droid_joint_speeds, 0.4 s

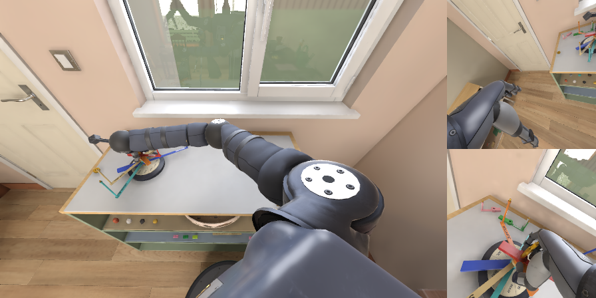R joints 72 18 -80 71 33 -83 103, 697 -111 91, 16 14 -98, 72 -70 2, 13, tips 17 27 107, 18 66 108, 7 45 63, -10 43 56, -22 42 51. L joints 31 90 5 120 90 -89 30, 414 401 372, 0 0 -100, -100 0 0, 96, tips 15 12 123, 21 -106 124, 4 -106 125, -13 -107 122, -28 -104 102. Torso joints 691. Base. Head -45 46. Camera 107 -57 603, 49 -49 -72, -71 -71 0

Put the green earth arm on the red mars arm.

[0.00, 0.00, 0.00, 0.00, 0.00, 0.00, 0.00, 0.77, -0.002, -0.012, 0.000, -0.003, 0.016, -0.002, 0.000, -0.005, 0.018, 0.000, -0.003, 0.010, -0.001, -0.003, 0.008, 0.00, -0.01, 0.00, 0.00, 0.00, -0.01, 0.00, 0.00, 0.000, 0.000, 0.000, 0.000, 0.000, 0.000, 0.000, 0.000, 0.000, 0.000, 0.000, 0.000, 0.000, 0.000, 0.000, 0.000, 0.000, 0.000, 0.000, 0.00, 0.00]
